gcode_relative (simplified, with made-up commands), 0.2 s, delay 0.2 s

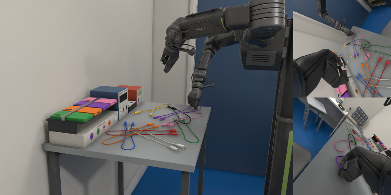R 326 -106 826, 1 4 -100, 15 99 4, 0, tips 13 35 91, 16 42 92, 5 38 54, -8 36 48, -18 35 44. L 410 300 1085, 42 0 -91, 0 100 0, 6, tips 15 -26 91, 15 -52 92, 5 -37 62, -8 -34 55, -18 -33 50. Base. Camera 175 1391 1255, 27 -93 -24, -96 -28 1

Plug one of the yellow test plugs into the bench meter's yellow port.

T1 G91 G1 X0.4 Y1.3 Z1.7 A0.0 B0.0 C0.0 S42.7
T1 M100 (thumb) -0.9 -7.1 0.1
T1 M100 (index) -0.5 8.9 0.2
T1 M100 (middle) 0.0 -0.1 1.7
T1 M100 (ring) 0.0 -1.1 3.7
T1 M100 (little) -1.0 1.0 -1.8
T2 G91 G1 X23.5 Y-25.5 Z-24.1 A-1.7 B5.2 C7.8 S6.0
